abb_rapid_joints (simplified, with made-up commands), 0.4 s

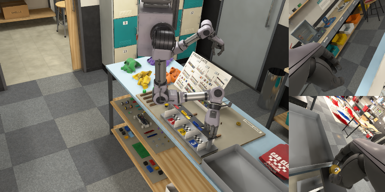R joints -3 -4 102 -43 -105 94, 344 -356 166, -1 -2 -100, -23 -97 2, 21, tips 15 29 124, 22 65 125, 5 65 125, -12 43 56, -28 40 51. L joints 9 18 125 16 -96 10, 479 329 325, 0 0 -100, -100 0 0, 17, tips 15 -31 124, 22 -62 126, 5 -63 125, -11 -40 66, -27 -38 59. Torso joints 783. Base. Camera -69 -1525 1203, 2 82 -57, 100 1 4
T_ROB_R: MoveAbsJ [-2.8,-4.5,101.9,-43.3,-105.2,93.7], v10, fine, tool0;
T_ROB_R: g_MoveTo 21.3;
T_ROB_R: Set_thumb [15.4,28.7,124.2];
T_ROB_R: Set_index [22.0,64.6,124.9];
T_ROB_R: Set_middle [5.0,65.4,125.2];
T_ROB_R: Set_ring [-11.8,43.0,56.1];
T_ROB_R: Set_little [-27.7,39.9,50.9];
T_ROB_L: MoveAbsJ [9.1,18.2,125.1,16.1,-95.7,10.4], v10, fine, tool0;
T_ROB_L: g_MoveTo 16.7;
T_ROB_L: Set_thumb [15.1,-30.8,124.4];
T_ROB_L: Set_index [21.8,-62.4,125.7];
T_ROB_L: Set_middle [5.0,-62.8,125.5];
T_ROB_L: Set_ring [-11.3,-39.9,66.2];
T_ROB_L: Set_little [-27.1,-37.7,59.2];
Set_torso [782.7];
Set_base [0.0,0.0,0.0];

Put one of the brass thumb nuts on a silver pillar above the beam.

T_ROB_R: MoveAbsJ [-13.2,-2.7,113.2,-37.2,-85.6,66.6], v150, fine, tool0;
T_ROB_R: g_MoveTo 24.4;
T_ROB_R: Set_thumb [14.7,26.7,124.5];
T_ROB_R: Set_index [22.1,67.0,125.1];
T_ROB_R: Set_middle [5.0,66.4,125.1];
T_ROB_R: Set_ring [-11.7,42.7,55.9];
T_ROB_R: Set_little [-27.3,39.2,51.4];
T_ROB_L: MoveAbsJ [9.0,18.1,125.1,16.0,-95.7,10.3], v10, fine, tool0;
T_ROB_L: g_MoveTo 17.1;
T_ROB_L: Set_thumb [15.1,-30.9,124.4];
T_ROB_L: Set_index [21.9,-62.3,125.7];
T_ROB_L: Set_middle [5.0,-63.2,125.6];
T_ROB_L: Set_ring [-11.4,-39.9,65.6];
T_ROB_L: Set_little [-27.1,-37.8,59.1];
